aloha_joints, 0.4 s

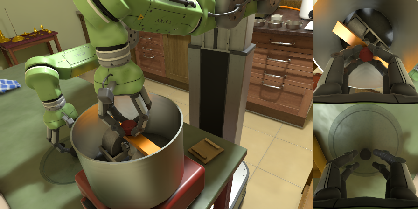R joints 0 24 13 56 143 114 149, 586 -194 67, 0 0 -100, 99 -11 0, 34, tips 18 -25 147, 18 25 146, -18 25 146, -18 -25 146. L joints -12 6 71 31 127 138 -100, 563 94 245, 0 1 -100, 50 -87 -1, 10, tips 22 11 145, 18 -15 146, -18 -11 145, -18 13 146. Torso joints 821. Base. Camera 801 393 535, -63 -56 -54, -61 78 -10
[-0.217, 0.102, 1.239, 0.549, 2.210, 2.416, -1.754, 0.08, 0.022, 0.011, 0.145, 0.018, -0.015, 0.146, -0.018, -0.011, 0.145, -0.018, 0.013, 0.146, -0.008, 0.415, 0.231, 0.974, 2.489, 1.983, 2.602, 0.27, 0.018, -0.025, 0.147, 0.018, 0.025, 0.146, -0.018, 0.025, 0.146, -0.018, -0.025, 0.146, 0.821, 0.000, 0.000, 0.000]

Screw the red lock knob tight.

[-0.216, 0.105, 1.241, 0.544, 2.210, 2.418, -1.764, 0.28, 0.018, 0.027, 0.147, 0.018, -0.025, 0.147, -0.018, -0.025, 0.147, -0.018, 0.027, 0.146, -0.008, 0.453, 0.157, 0.914, 2.558, 1.847, 2.671, 0.19, 0.018, -0.018, 0.147, 0.018, 0.021, 0.146, -0.018, 0.020, 0.146, -0.018, -0.021, 0.146, 0.821, 0.000, 0.000, 0.000]
